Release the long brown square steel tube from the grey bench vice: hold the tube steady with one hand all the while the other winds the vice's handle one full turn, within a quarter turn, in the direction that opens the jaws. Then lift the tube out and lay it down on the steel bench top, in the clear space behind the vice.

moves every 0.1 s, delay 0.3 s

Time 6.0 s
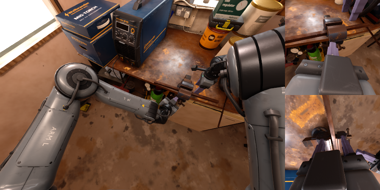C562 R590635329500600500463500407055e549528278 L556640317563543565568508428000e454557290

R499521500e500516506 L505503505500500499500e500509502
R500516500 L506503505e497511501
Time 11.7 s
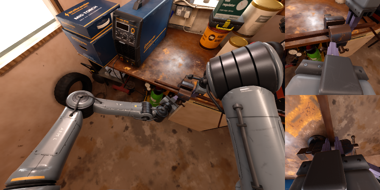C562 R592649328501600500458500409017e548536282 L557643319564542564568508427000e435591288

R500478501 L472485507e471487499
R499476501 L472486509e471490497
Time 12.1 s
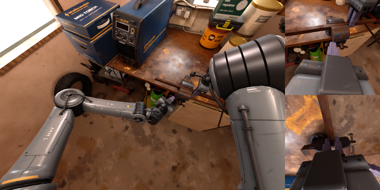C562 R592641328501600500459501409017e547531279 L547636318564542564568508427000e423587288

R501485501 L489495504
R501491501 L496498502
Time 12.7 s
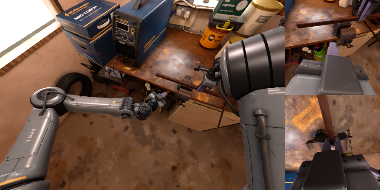C562 R592631328501600500459500409017e547526277 L536631321564542564568508427000e414584286

hold
hold
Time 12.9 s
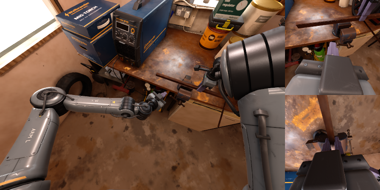C562 R592631328501600500459500409017e547526277 L536631321564542564568508427000e414584286

hold
hold
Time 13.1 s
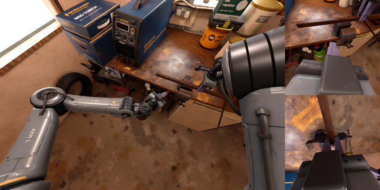C562 R592631328500600500459500409017e547526277 L536631321564542564568508427000e414584286

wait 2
B503499500
B511498500
L501499502 B523496500
B535494500
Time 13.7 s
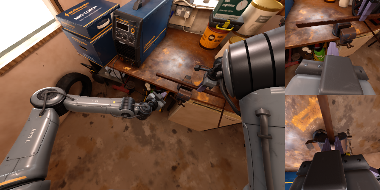C563 R592631328500600500459500409017e547526277 L536631321564542564568508427000e414584287

B545493500
B552491500
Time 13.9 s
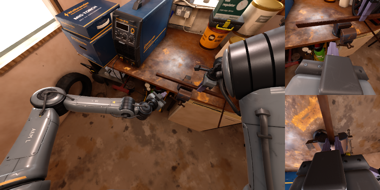C563 R592631328500600500459500409017e548526279 L536631321564542564568508427000e415583288

B557490500
B560490500
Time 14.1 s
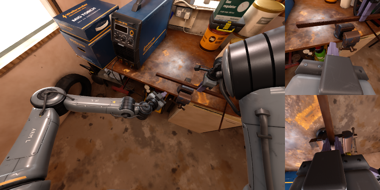C563 R592631328500600500459500409017e548526280 L537631321564542564568508427000e415584289

B562490500
B560490500
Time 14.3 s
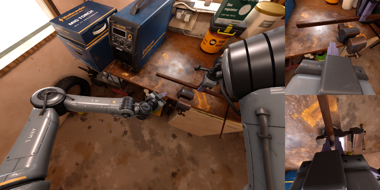C563 R592631328500600500459500409017e548526280 L537631321564542564568508427000e415584290

B556490500
B549491501
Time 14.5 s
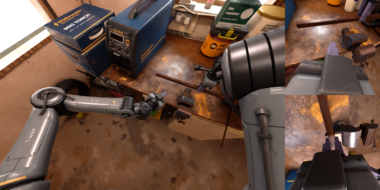C562 R592631328500600500459500409017e548526280 L537631321564542564568508427000e415584290

R499499500501500501500 B541493501
B531495500
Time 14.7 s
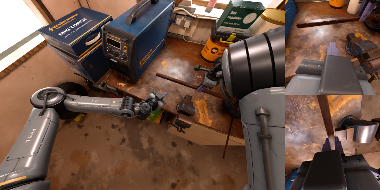C562 R592631328500600500459500409017e548526280 L537631321564542564568508427000e415584289

B520497500
B508499500
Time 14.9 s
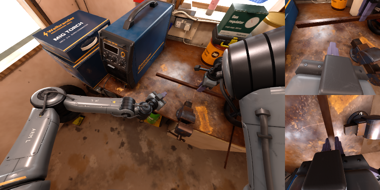C562 R592631328500600500459500409017e548526279 L537631321564542564568508427000e415584288

hold
R500499499
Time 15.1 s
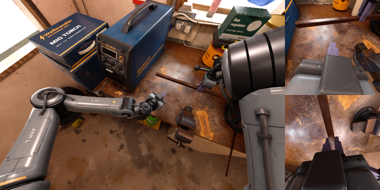C562 R592631328500600500459500409017e547526277 L537631321564542564568508427000e414584287

hold
hold
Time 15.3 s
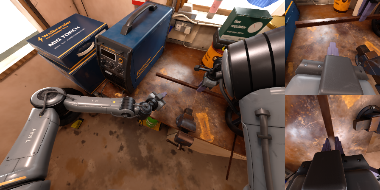C562 R592631328500600500459500409017e547526277 L537631321564542564568508427000e414584286

hold
R500504500
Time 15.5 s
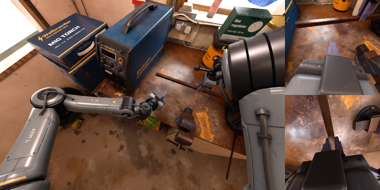C562 R592631328500600500459500409017e547526277 L537631321564542564568508427000e414584286

R500512500
R500525500500499501500
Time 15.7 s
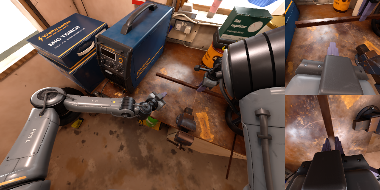C562 R592631328500600500459500409017e547526277 L537631321564542564568508427000e414584286

R501535501501498501500
R501543500501498501500
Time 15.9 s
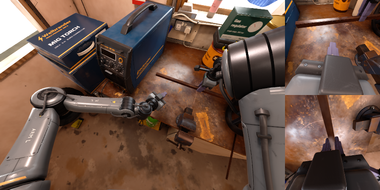C562 R592633328500600500459500409017e547528278 L537631321564542564568508427000e414584286

R500545500500498501500
R500542500500498501500e507527510
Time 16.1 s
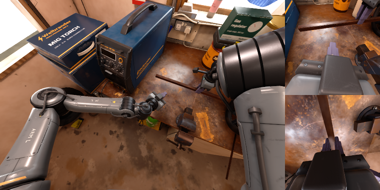C562 R592640328500600500459500409017e548533280 L537631321564542564568508427000e414584286

R501537500501498501500e504526508
R500526501e499524506
